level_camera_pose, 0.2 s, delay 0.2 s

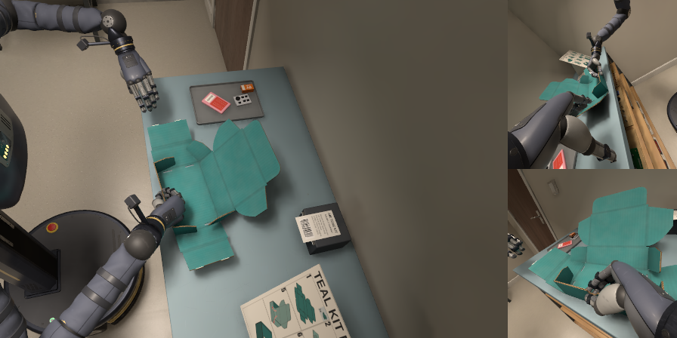R -129 959 447, -34 64 68, 89 0 45, 0, tips 15 40 123, 21 52 125, 4 52 125, -12 52 120, -27 50 109. L -233 903 741, 20 96 -21, -46 27 84, 96, tips 25 8 124, 21 -109 123, 4 -108 125, -13 -107 122, -28 -103 103. Camera 1873, 12 86 49, 99 -14 0
R468740362466564568589500545000t500500500i500500500m500500500r500500500l500500500 L442726435520596479454527584096t500500500i500500500m500500500r500500500l500500500

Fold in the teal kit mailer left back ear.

R468740362465564568589500545000t503528486i499487494m501493496r500498499l501499500 L442726435520596479454527585031t533390451i505468477m501457479r495464477l489482484
